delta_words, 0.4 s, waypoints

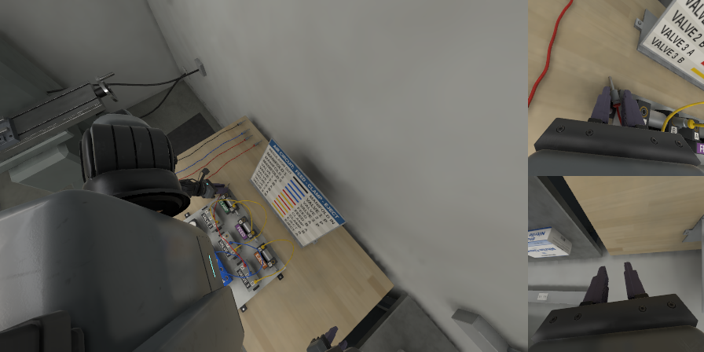R 233 748 -260, 63 73 26, -53 16 83, 31. L -207 938 296, 63 74 25, 64 -32 -69, 23. Base. Head 68 69. Camera 964, 0 93 36, 100 0 0

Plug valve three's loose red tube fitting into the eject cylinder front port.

R right 0 L right 0 close 23 B500500500 E500500
